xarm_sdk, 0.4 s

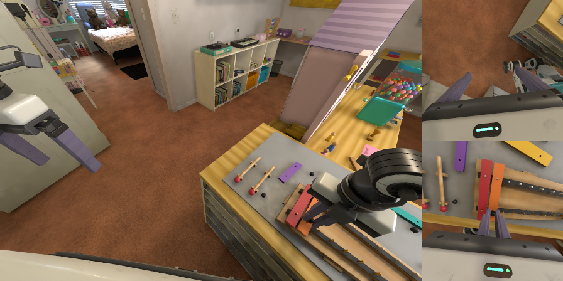R 300 -263 84, 0 0 -100, -63 -78 0, 14. L 293 372 259, 0 0 -100, 0 -100 0, 128. Base. Head 8 47. Camera 149 11 534, 68 9 -73, 13 -99 0
right.set_servo_cartesian([299.9, -262.6, 83.7, 179.9, -0.1, -38.9])
right.set_gripper_position(92)
left.set_servo_cartesian([292.6, 372.2, 258.7, 180.0, 0.0, 0.0])
left.set_gripper_position(850)
base.move(0.0, 0.0, 0.0)
head.move(7.6, 46.6)

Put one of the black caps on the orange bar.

right.set_servo_cartesian([300.3, -262.5, 69.5, 179.9, 0.0, -38.9])
right.set_gripper_position(191)
left.set_servo_cartesian([292.5, 372.2, 258.8, 180.0, 0.0, 0.0])
